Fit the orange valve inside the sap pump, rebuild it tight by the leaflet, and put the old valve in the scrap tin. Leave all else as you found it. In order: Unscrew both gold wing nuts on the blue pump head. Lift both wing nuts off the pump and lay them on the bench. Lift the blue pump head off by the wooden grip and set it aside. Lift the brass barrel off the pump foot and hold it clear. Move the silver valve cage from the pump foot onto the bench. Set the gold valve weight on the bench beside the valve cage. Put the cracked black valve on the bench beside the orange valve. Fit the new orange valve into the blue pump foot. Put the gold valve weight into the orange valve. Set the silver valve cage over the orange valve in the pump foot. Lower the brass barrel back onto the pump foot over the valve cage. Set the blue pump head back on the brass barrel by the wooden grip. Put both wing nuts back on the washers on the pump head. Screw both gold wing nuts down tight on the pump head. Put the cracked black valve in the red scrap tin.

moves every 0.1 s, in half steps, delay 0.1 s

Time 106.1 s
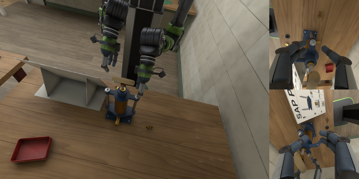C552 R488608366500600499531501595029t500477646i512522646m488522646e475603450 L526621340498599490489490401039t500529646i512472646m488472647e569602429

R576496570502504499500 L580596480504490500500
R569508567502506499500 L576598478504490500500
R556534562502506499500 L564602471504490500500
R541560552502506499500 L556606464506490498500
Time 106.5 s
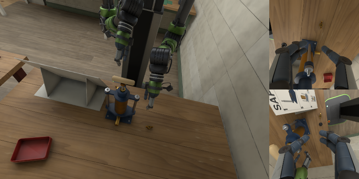C552 R502609379500600500535501594029t500477646i512522646m488522646e475604457 L540640335499600494496494400039t500529646i512472646m488472647e575603434

R518584539 L541606460506490498500
R500598526500504500500 L531604456506490498500
R489604519499504498500 L524598459504490500500
R486606519499506498500 L521588463504492500500
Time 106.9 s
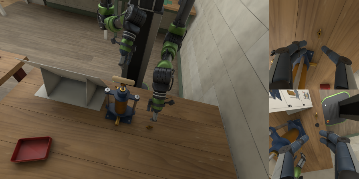C552 R504622384499600500537500593029t500477646i512522646m488522646e471604465 L546656329500600498501498400039t500529646i512472646m488472647e574603430

R486606519 L517574470502492499500
R487606518500504500500 L514560474502494499500
R486604516500504500500 L508538483
R486602516500504500500 L505520492
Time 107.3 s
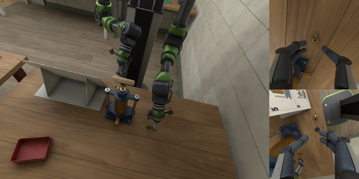C552 R502641387500600500539500592029t500477646i512522646m488522646e465604474 L549669323500600500505500400039t500529646i512472646m488472647e573601423

R486600516500504500500
R489594516497504499500 L501502502
R491586515
R491578513499504498500
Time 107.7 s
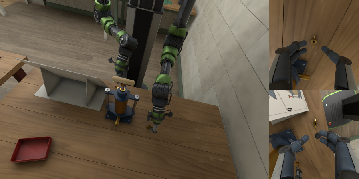C552 R499658389500600500541500591029t500477646i512522646m488522646e463603478 L550671322500600500506500400039t500529646i512472646m488472647e572601422

R492566510
R494556509500502500500
R495536508
R499520506
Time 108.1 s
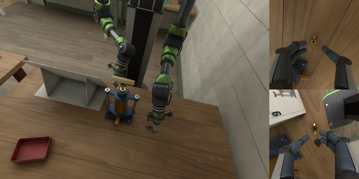C552 R498669390500600500543500590029t500477646i512522646m488522646e462603480 L550671322500600500506500400039t500529646i512472646m488472647e572601422

hold
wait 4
R498500501
hold
L498498501
